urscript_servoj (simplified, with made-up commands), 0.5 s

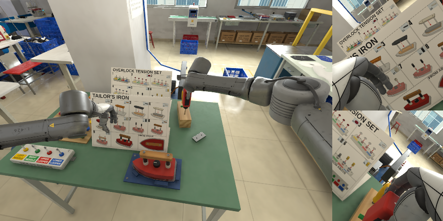R joints 86 26 -87 66 63 -52 60, 841 -8 218, 0 2 -100, 98 18 0, 35, tips 14 24 134, 26 76 135, 7 76 135, -11 46 60. L joints 36 78 -50 133 40 -67 70, 567 329 202, 0 0 -100, -100 0 0, 43, tips 14 -21 134, 25 -80 135, 6 -80 135, -11 -43 71. Torso joints 819. Base. Head 8 40. Camera 141 14 687, 75 10 -65, 14 -99 0
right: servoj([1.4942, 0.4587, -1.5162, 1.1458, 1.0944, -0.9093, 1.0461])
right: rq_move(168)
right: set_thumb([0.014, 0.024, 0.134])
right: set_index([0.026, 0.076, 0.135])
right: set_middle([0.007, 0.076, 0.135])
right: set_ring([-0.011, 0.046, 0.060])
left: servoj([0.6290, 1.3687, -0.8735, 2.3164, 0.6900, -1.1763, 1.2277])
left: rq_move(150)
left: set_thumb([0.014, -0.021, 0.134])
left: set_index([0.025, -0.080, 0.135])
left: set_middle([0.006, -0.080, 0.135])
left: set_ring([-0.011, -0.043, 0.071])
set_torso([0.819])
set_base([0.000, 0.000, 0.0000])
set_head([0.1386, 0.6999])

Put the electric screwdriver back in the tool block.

right: servoj([1.4562, 0.4360, -1.5238, 1.1180, 1.0598, -0.8816, 1.0543])
right: rq_move(167)
right: set_thumb([0.014, 0.023, 0.134])
right: set_index([0.026, 0.077, 0.135])
right: set_middle([0.008, 0.077, 0.136])
left: servoj([0.6230, 1.3643, -0.8769, 2.3128, 0.6802, -1.1729, 1.2288])
left: rq_move(149)
set_torso([0.822])
set_base([0.000, 0.000, -0.0002])
